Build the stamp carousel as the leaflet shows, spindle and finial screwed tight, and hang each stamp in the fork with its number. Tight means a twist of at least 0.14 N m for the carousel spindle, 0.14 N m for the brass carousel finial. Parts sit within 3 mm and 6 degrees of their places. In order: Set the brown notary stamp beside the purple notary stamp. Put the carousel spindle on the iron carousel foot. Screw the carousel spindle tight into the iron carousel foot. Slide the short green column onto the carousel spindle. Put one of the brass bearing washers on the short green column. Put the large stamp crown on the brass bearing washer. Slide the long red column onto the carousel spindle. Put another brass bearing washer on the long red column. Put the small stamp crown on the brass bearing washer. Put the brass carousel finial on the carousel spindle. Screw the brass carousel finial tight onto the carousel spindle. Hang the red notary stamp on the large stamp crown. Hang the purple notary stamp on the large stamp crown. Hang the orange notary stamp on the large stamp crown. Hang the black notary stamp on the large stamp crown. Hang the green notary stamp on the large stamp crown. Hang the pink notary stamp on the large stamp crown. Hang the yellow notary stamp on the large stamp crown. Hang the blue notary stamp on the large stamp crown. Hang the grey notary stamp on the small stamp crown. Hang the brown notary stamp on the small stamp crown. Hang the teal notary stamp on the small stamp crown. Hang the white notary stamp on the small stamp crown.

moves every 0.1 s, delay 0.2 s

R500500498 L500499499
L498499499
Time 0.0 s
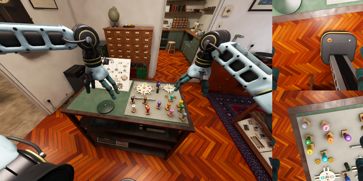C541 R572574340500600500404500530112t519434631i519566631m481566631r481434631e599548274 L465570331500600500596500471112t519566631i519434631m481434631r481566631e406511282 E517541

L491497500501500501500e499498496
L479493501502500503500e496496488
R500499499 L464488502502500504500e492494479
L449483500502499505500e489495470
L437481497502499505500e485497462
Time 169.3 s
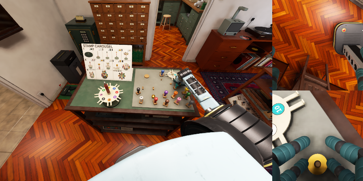C553 R601648389533582547582500443017t519483630i519517630m481520631r481479631e598599288 L377556238500600500590500544112t519566631i519434631m481434631r481566631e409514170 E474552

Ri500504502m500498500r500503500
Rt500496501r500503501
Ri500502501m500497500r500504500
R501498499r500504500
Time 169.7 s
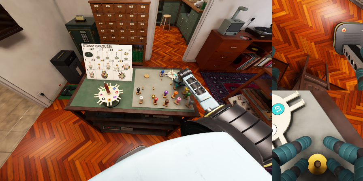C553 R601648389533582547582500443017t519483631i519516630m481520631r481479631e598599288 L377556238500600500590500544112t519566631i519434631m481434631r481566631e409514170 E474552

R501489499m500496500r500505500
R501478499
R500465499m500495499r500505499e509490503
R495457498500499500500r500505498
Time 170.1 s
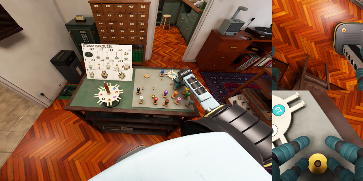C553 R601646389533582547582500443021t519482631i519518631m481521632r481480632e598599288 L377556238500600500590500544112t519566631i519434631m481434631r481566631e409514169 E474552

R479455494500494500500m500494498r500506498
R460459489500488500500
R441465484500482500500r500506498e504497498
R429471481500478501500m500493498e502498500
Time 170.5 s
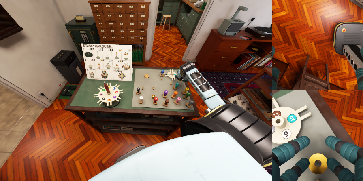C553 R597632388531582549584500446021t519482631i519518631m481521632r481480632e601596288 L377556238500600500590500544112t519566631i519434631m481434631r481566631e409514169 E474552

R423475479500476501500e499499503
R421477478500476501500r500507497e496500508
R421477478499475501500m500492497e492500513
R421477478499475501500e488500518
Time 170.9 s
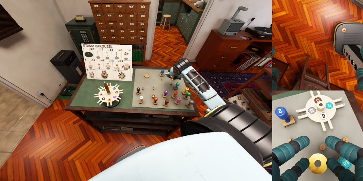C553 R573622382519581555595500469021t519482631i519518631m481520632r481480632e602595288 L377556238500600500590500544112t519566631i519434631m481434631r481566631e409514170 E474552

R421477478499475501500e484501522
R421477478500475501500e478503525
R420477477500475501500m500492497r500508497e472505527
R420477477500475501500e466505528
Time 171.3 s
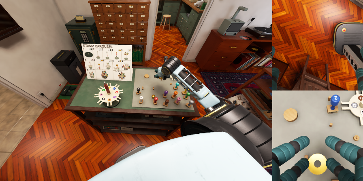C553 R546614375503582557600499497021t519482631i519518631m481520631r481480631e598595293 L377556238500600500590500544112t519566631i519434631m481434631r481566631e409514170 E474552

R421476477500475501500r500509497e460505529
R421476477500475501500m500491498e455504529
R420476477500475501500e451502528
R420476477500475501500r500510498e448499526
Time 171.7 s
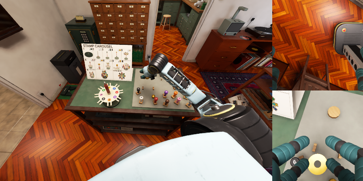C553 R522608368489582556598499521021t519482631i519518631m481520631r481480631e588597303 L377556238500600500590500544112t519566631i519434631m481434631r481566631e409514169 E474552

R420476477500474501500e445495524
R421476477500474501500e444492521
R421476476500475501500m500490497r500511497e442489519
R421476476500475502500e442485515
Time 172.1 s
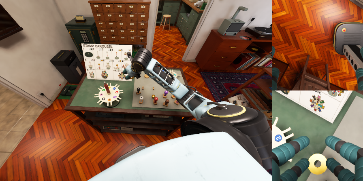C553 R492599360472582550586499551021t519482631i519518631m481520631r481480631e570597312 L377556238500600500590500544112t519566631i519434631m481434631r481566631e409514169 E474552

R422477476500475502500
R427482478500476501500
R446499483500482501500m500489497
R467513488500489501500r500511497
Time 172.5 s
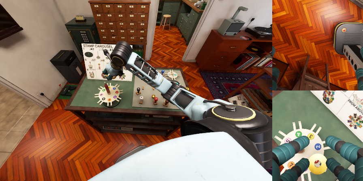C553 R465592352458582539568500573021t519482631i519518631m481520631r481480631e551592318 L377556237500600500590500544112t519566631i519434631m481434631r481566631e409514169 E474552

R486515494r500512496
R495509497
hold
R500500499500499501500m500488496
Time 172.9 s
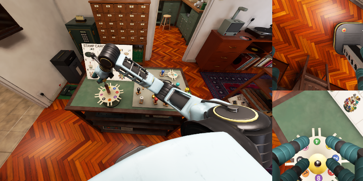C553 R453595348454582533558500581021t519482631i519518631m481520631r481480631e542591317 L377556237500600500590500544112t519566631i519434631m481434631r481566631e410514169 E474552

Rr500512496
hold
Rr500513496
hold
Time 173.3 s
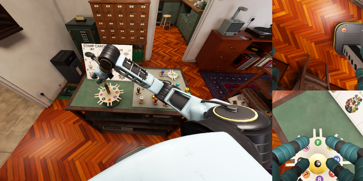C553 R453595348453582533558500582021t519482631i519518631m481520631r481480631e542591317 L377557237500600500590500544112t519566631i519434631m481434631r481566631e410514169 E474552

Rm500487496
R503499500
hold
R503499500
Rr500514495
Rm500486495
